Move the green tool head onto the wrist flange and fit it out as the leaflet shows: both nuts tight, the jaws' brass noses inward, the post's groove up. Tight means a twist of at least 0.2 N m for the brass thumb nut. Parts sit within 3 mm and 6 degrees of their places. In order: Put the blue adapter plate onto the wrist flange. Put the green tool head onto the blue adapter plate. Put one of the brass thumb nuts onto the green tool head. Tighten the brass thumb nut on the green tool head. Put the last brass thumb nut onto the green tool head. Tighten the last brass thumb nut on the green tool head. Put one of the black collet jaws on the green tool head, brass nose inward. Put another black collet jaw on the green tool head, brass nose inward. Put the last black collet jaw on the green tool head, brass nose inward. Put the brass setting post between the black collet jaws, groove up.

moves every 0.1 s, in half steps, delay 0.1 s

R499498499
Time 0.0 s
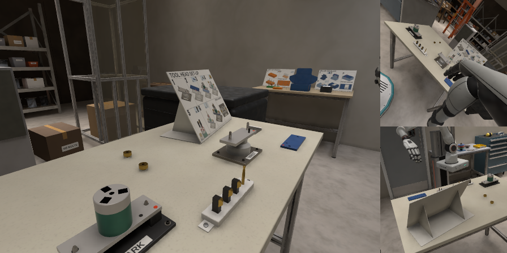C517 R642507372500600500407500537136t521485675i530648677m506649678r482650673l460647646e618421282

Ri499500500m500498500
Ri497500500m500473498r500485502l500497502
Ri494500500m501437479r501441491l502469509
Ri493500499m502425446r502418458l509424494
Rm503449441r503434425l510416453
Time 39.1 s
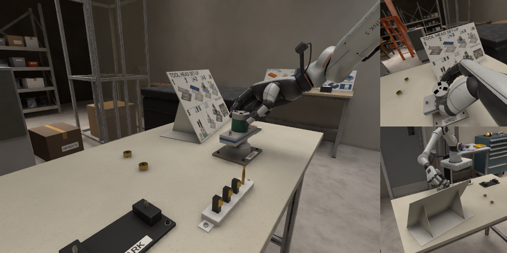C517 R543539411434570474464501593047t522532676i533601678m508601677r486561580l469559572e595447308

hold
R501496499500500500500
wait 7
R500498497t502522495i499489498m500489497
Rt500507499i500497499m500497499
Rt500499500i500501500m500501500
Rt500499500i500501500m500501500r501500500l499500500
Rt500499500i500501500m500502500
Rt500498500i500502500m500502500
Rt500493500i500506500m500506500r499499502l501500502
Rt500488500i500512500m500511500l501500504
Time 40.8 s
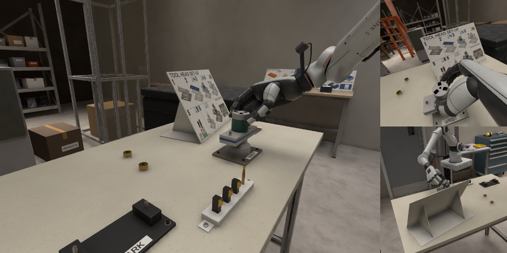C517 R543539411434570474464501593053t522529677i534604678m509604677r487561580l468559572e595447308

Rt500486500i500514500m500514500r499497508l501498505
Ri500509500m500509500r500498505l501497508
Rr500499503
Rt500499500r500500503l500501504
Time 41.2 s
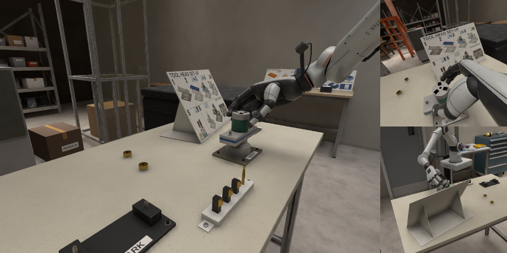C517 R543539411434570474464501593082t522515677i534618678m509619678r486558587l469557579e595447308

Rl501500503
Rr500500503
R503496500r500500503
R516484503r500500503
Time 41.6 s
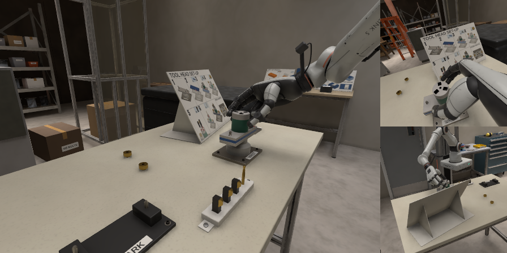C517 R543539411434570474464501593084t521514677i534619678m509619678r486558590l470556584e595447308

R530472508
R539458514r500499502
R545452516
R542454514
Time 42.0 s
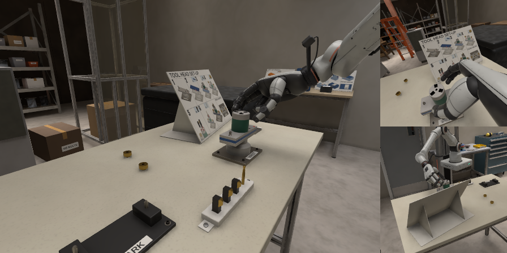C517 R549534413434570474465501593084t521514677i534619678m509619678r486557593l470556584e597446308

R533462511
R517478505
hold
R499500499
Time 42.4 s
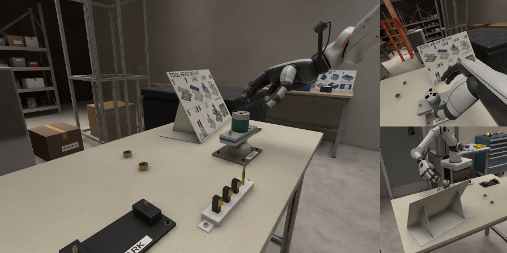C517 R556526415434570474464501593084t521514677i534619678m509619678r486557594l470556584e600446307

hold
hold
R500498497t500496501i499505501m500491498
Rt500487501i495514501m498465482
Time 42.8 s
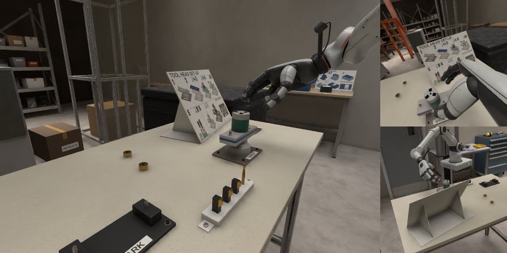C517 R556527416434570474464501593084t521514677i534619678m509619678r486557594l470556584e600447308

Rt500479500i492523500m499450456
Rt500478498i492521498m501459438
Rt500485498i493512497m502482453
Rm501496478
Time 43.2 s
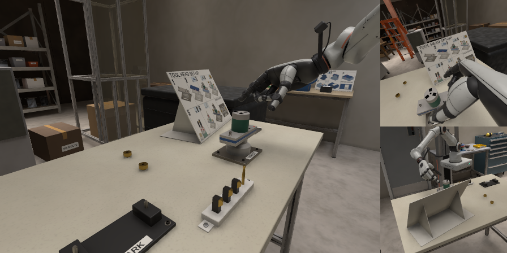C517 R556527416434570474464501593092t521491677i526644678m508566629r486557594l470556584e600447308

Ri498502499m500500493
hold
R497494497t500503501i500497501m500500499
R490478496t500508501i500493501
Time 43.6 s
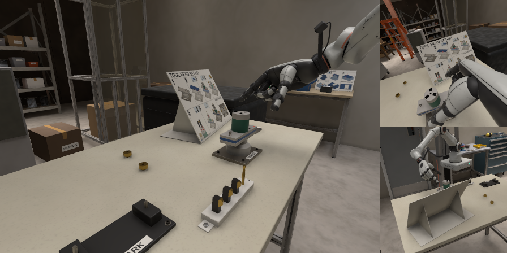C517 R556527416434570474464501593098t521485675i522647677m508562606r486557594l470556584e600447308

R477464495503498497500t500513501i500488501
R450462493504496493500t500512500i500491500
R425468491504496490500t500511500i500494499
R413480489506494487500t500512500i500493499
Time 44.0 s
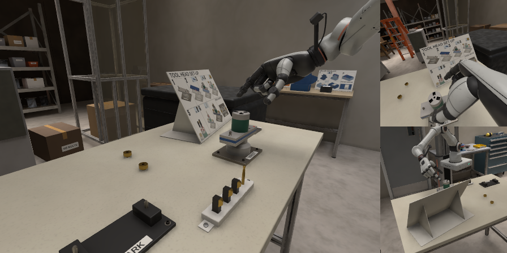C517 R550521415436572474463500593078t521498677i522633679m509562606r486557594l470556584e597444305

R412488487508494485500t500513500i500490500
R412494487508494485500t500511500i500490500
R412496487509492484500t500510500i500489500
R412498487511492485500t500510500i500490500
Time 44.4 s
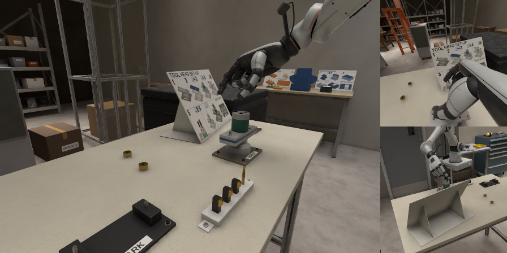C517 R531519413445579474459501591057t521513677i522622678m509562606r486557594l470556584e588441302

R412502487511494485500t500509500i500489500
R412506487512492484500t500509500i500488500
R410508486512492484500t500509500i500488500
R411512485512492484500t500509500i500494500
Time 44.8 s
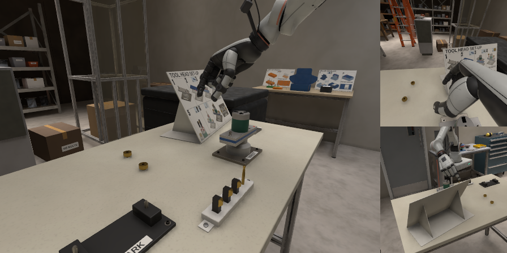C517 R513520412457587477453500588038t521525677i522608678m509562606r486557594l470556584e579440301

R414512484512492484500t500503500i500494500
R413514486513492485500t500503500
R416518486513492485500t500502499i500495499m500500499r500500499
R419522486513492485500t500509498i500491498m500500496r500501497l500500497
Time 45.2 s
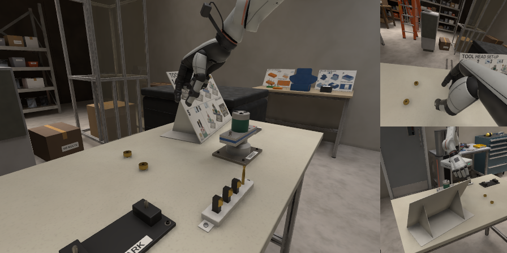C517 R494524410470594482447499585027t521533677i522599679m509562606r486557594l470556584e569443301

R417524487513492485500t500501500i499500500m500500501r500501500l500500501
R419526486514494488500m500500502r500500501
R420530484514494488500l501500502
R424534485514492488500
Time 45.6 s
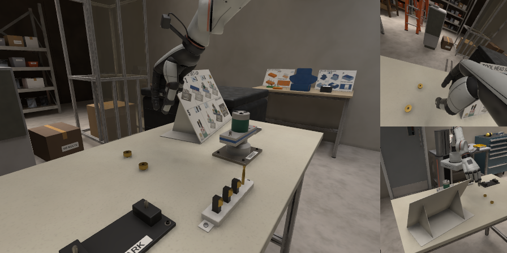C517 R476530408482598489442498581022t521536676i522597678m509562605r486557593l469556585e558449301

R426540487514492488500
R429548487512494489500
R433552488511494491500
R440558489511494491500
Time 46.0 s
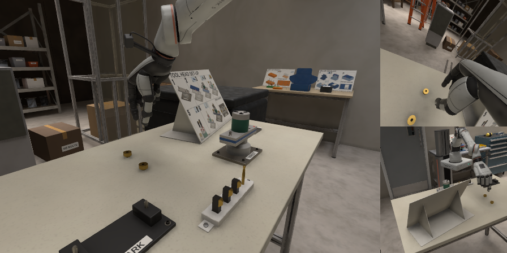C517 R460539406492600496437498578024t521535677i521598678m509562605r486557594l470556585e548458302

R451560491511496494500
R471552493508496497500
R490538496
R500518500
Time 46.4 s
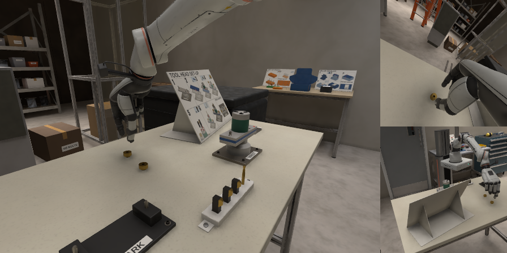C517 R449552405498600502434497575024t521535677i521598678m509562605r486557594l470556585e540468303

hold
hold
hold
hold
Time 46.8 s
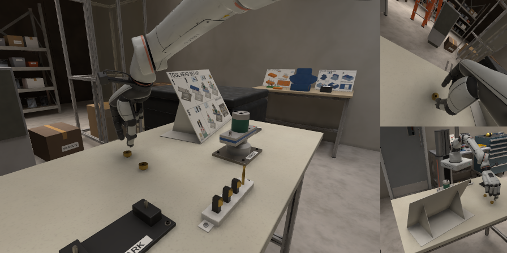C517 R449554405498600503434496575024t521535677i521598678m509562605r486557594l470556585e539469303

hold
hold
R503498497
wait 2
R501498499t500501500i500498500
R503510497t500503500i500497500
R504524496t501508499i501492498m500500498r500500498l500500498
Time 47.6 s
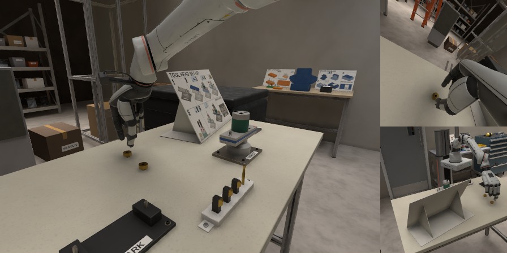C517 R449555405497600503434496575023t521535677i522597678m509562605r486557594l470556585e540469303

R504536496501500499500t500502500i500497499m500501500r499500500l500499500
R501536499t500505499i500493499m500500498r500500499l500500498
R501530499t499498501i499502501m500500501r500500501l500500501
R501522499t500502500i500499500l501500500
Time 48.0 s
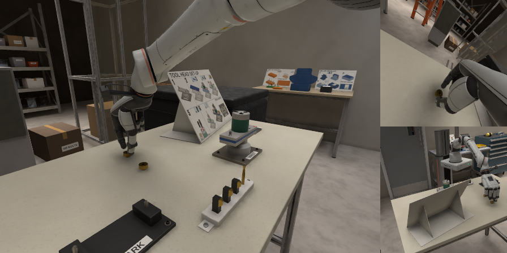C517 R449563405498600503434496575014t522541676i522591677m509562604r486557593l470556584e539471304

R503510497500502500500t500497501i500504501l500500501
Rt500498500
R501498499500500500500i499502500
hold
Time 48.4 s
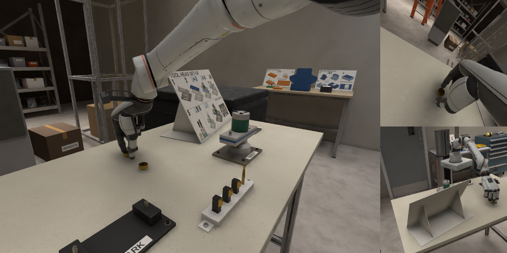C517 R450565405498600503434497575018t521539677i522595678m509562605r486557593l469555585e538473304

hold
Rt500503500i500498500l501500500
Rt500505500i500496500
Rt500505500i500496500
Rt500504500i500495500
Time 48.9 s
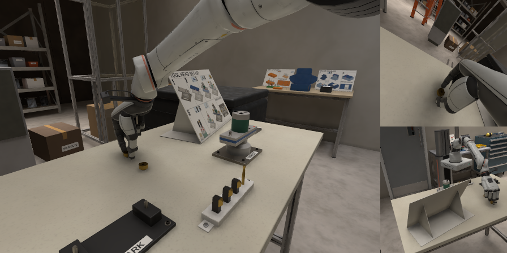C517 R450565405498600503434497575015t521541677i522593678m509562605r486557593l470556585e538473304

Rt500504500i500496500
Rt500504500i500495500
Rt500500499i500499500
Rt500504499i501495499m500500499r500500499l500500499
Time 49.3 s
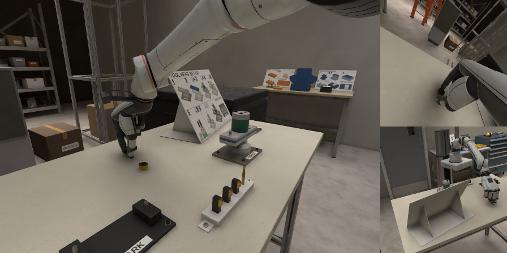C517 R450565405498600503434497575009t522545677i522589678m509562605r486557593l470556585e538473304

Rt500508498i501491497m500500495r500500496l500500496
Rt501511497i502489496l501500496
Ri501490497m500500495r500500496l501501496
Rt501512497m500500496r500500496l501501496
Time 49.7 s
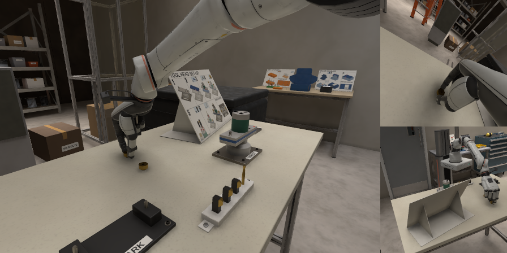C517 R450565405498600503434497575008t521545676i522586678m509562601r486557590l470556581e538473304

Rm500500496r500501496
Rm500500496r500501496l500501497
Ri502489497m500500496r500501496l500501497
R500492497m500500496r499501496l500501497
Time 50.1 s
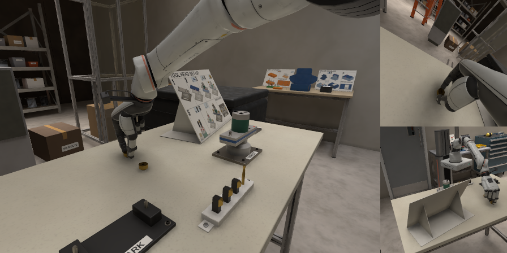C517 R450565405499600503434497575007t521546676i522587678m509562596r486557585l470557577e538473304

R501478499m500500496r499501497l500501497
R501460499
R503450497t502511497m500501497r500502498l500501498
R501452499
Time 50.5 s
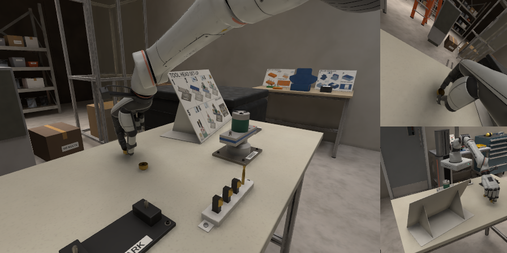C517 R450561405498600503434497575008t521546676i522587678m510563591r486558581l469559573e539471304

R501472499
R501490499r499502499
hold
hold
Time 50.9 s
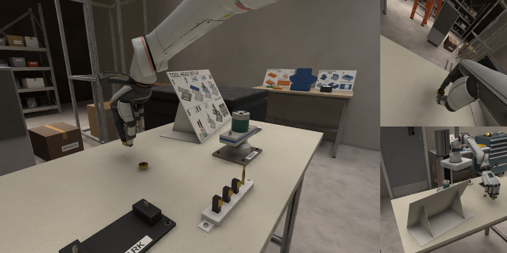C517 R450555405498600503434497575008t522546676i522587678m510564589r486560579l469559572e539469303

R521488500504498504500
R545478503509496508500
R568466508509494511500
R578466512509492511500
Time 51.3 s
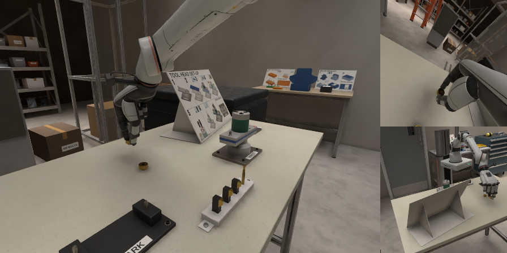C517 R454553406496600507433492574008t522546676i522587678m510564589r485561579l469559572e543462302

R589464518509492511500
R602460525506492508500
R605456533502492504500
R605456539499492499500
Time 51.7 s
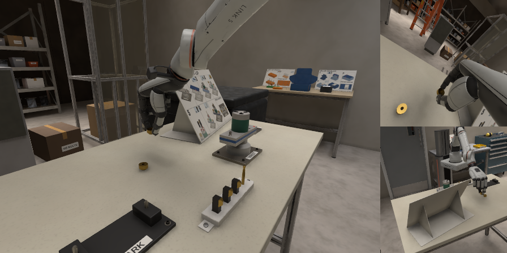C517 R472546410488598514430482569008t522546676i522587678m510564589r485561579l469559572e555449300

R601460540496492496500
R600462542494494495500
R603464547493494493500
R602466549493494493500
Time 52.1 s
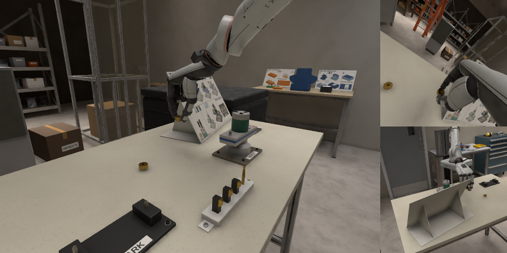C517 R495537419489599512426484566008t522546676i522587678m510564589r485561579l469559572e566446302

R600472550493496493500
R603474550494498495500
R604480543494498495500
R608486536497498494500
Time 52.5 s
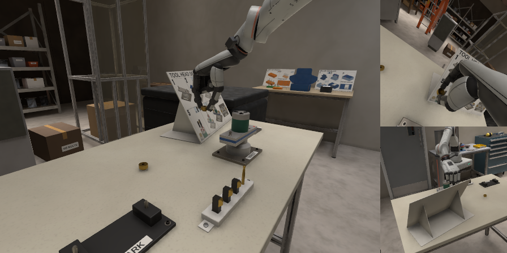C517 R517531429493600507423490564008t522546676i522587678m510564589r485561579l469559572e574451309

R610500516497498494500
R607512492496498496500
R595520467
R575524447498500496500
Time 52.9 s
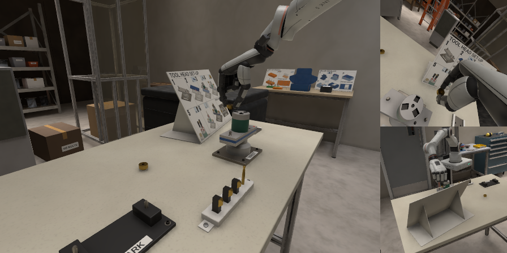C517 R541532433496600504422494562008t522546676i522587678m510564589r485561579l469559572e583453312

R547528451
R521526471
R508520485
R501506493
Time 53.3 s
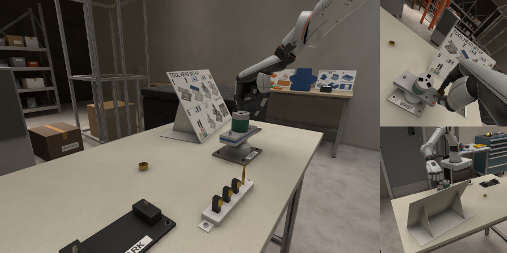C517 R552538424497600504422495563008t522546676i522587678m510564589r485561579l469559572e588445307

hold
hold
hold
hold
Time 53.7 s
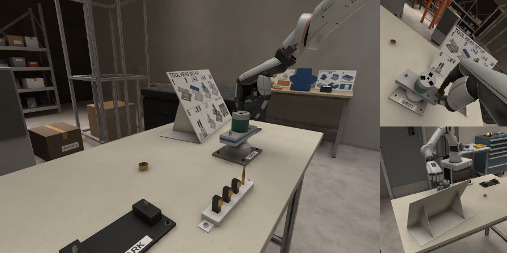C517 R552539423498600503422496562008t522546676i522587678m510564589r485561579l469559572e588445307

hold
R499498499
hold
R500498497
hold
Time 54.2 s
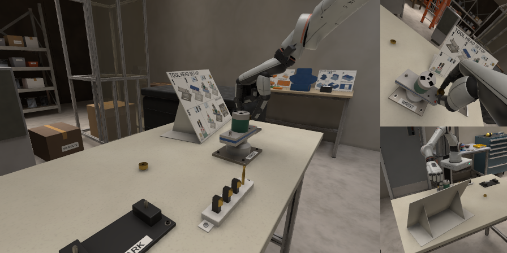C517 R552539423498600503422496562008t522546676i522587678m510564589r485561579l469559572e588445307

hold
R500498497
R501502496
R501506496499498501500
R501510499
R501510499
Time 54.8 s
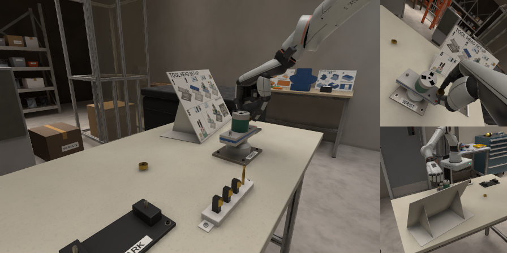C517 R552540423497600502421496562008t522546676i522587678m510564589r485561579l469559572e588445307

R500508497
R500508497t503511497
R500508497
R500508497
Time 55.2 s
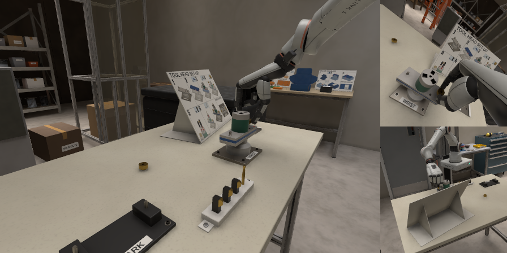C517 R552543423497600502421496562008t522546676i522587678m510564589r485561579l469559572e588447308

hold
R500498497
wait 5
Rt501510497i501490497
R498498496t501505499i501495499
Rt501500500i501500500
Rt500499500i500501500
Rt500499500i499501500
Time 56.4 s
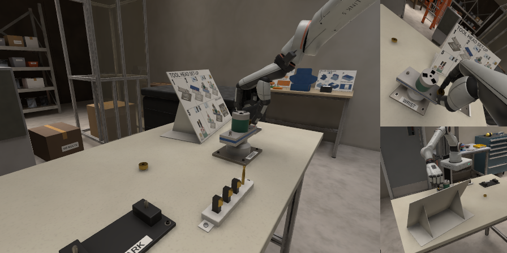C517 R552543423497600502421496562010t522544676i523589678m510564589r485561579l469559572e588447308

Rt500498500i499502500
Rt501497500i500503500
Rt500491500i500509500m500500503r500499502l500499502
Rt500490500i500510500m500498510r500497509l501497508
Rt499492500i499508500m500499507r500498506l501498505
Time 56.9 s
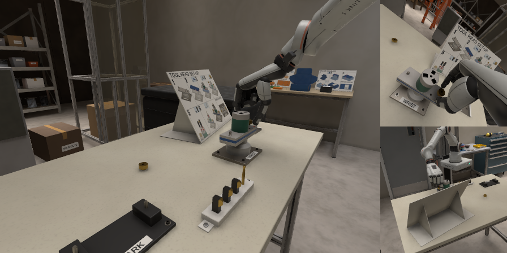C517 R552543423497600502421496562021t522537677i522596678m510563591r485560581l468558573e588447308

Rm499500509r501496506l501498508
Rm499500508r501497505l501499506
Rm500500503
R504502496499504507500m500500503r500500503
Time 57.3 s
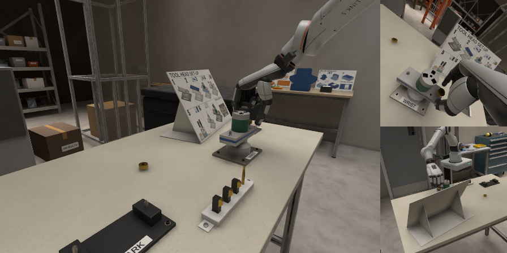C517 R552543423497600502421496562028t522532677i521602678m509562603r486556590l470555583e588447308

R508506494498508520500r499501502
R512508492497512527500l500500501
R514510491497514530500r500501502
R511510491497512530500
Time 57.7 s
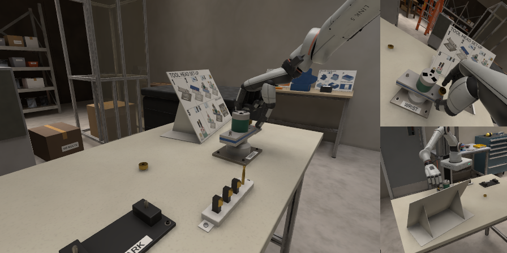C517 R553544422483598501427486567029t521532677i521602678m509562605r486556593l469556584e591447308

R514512491494512530500
R520508496495510523500
R530502503
R535498500
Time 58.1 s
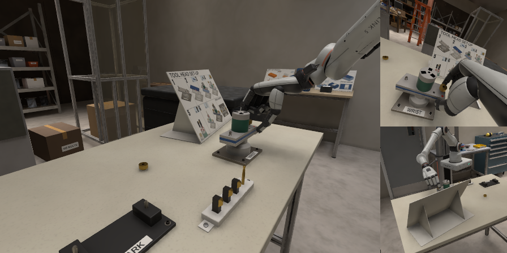C517 R555546421465594501436475573029t521532677i521602678m509562605r486557594l469556585e596448309

R536498490
R527498479i500497499
R517498469i501494499
R505498464i501493499
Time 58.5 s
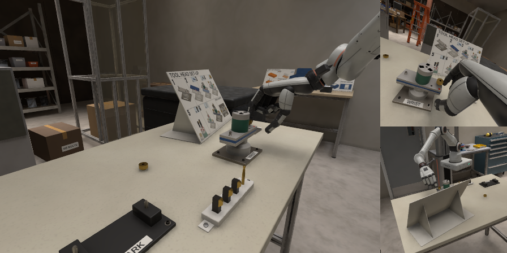C517 R562546419465594501437475573031t521532677i520606678m509562605r486557594l469556585e599447308

R494498462i502493499
R477498466i503492499
R465500473
R464500489
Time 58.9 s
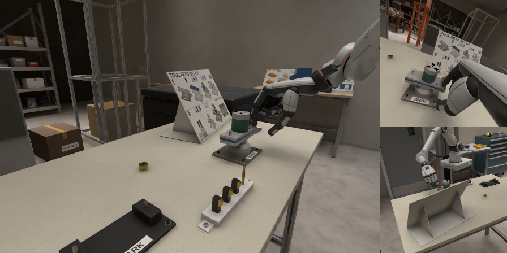C517 R561546413465594502437475573026t521532677i522596677m509562605r486557594l469556585e599442304

R466500502i500503501
R471500514500498500500i499505501
R477500525i498508502
R490500532i498510502
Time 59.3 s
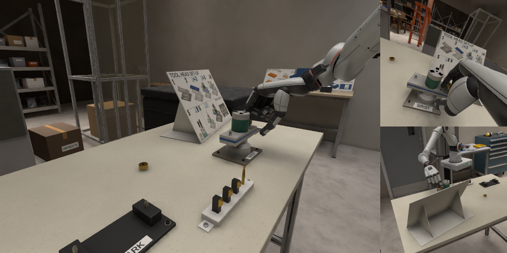C517 R554546414465594501436475573024t521532677i523593677m509562605r486557594l469556585e596443304

R505498534i497510502
R518498527i498506500
R528496517i498502500
R531496504i499499499
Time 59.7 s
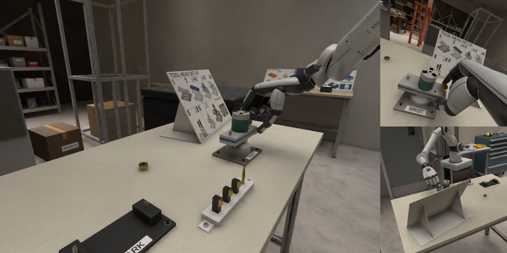C517 R556547420465594500436475573031t521532677i521606679m509562605r486557594l469556585e596447308

R531496496i500497499
R526498483i500494499
R520498472i501493499
R507498466i501491499
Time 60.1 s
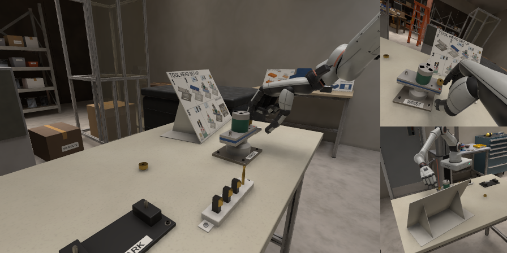C517 R562547419465594501436475573032t521532677i519608678m509562605r486557594l469556585e599447308

R493498464i502490499
R477498466i502490499
R465500473i502494500
R463500491i501499501
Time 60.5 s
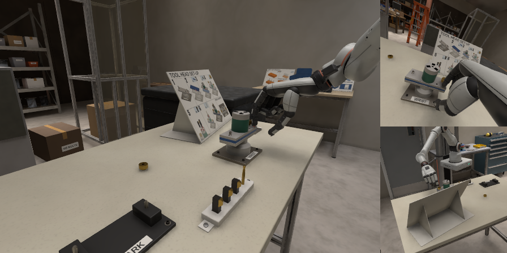C517 R561546413465594502437475573026t521532677i521596677m509561605r486557594l469556585e599442304

R465500503i500503501
R472498513i499505501
R479500524i499509501
R492500530i498511501
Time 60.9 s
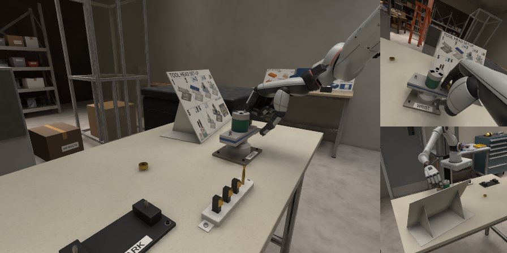C517 R554546414465594501436475573024t521532677i523592677m509562605r486557594l469556585e596443304

R506498532i498511501
R518496527i498507501
R528496520i498502500
R533498505
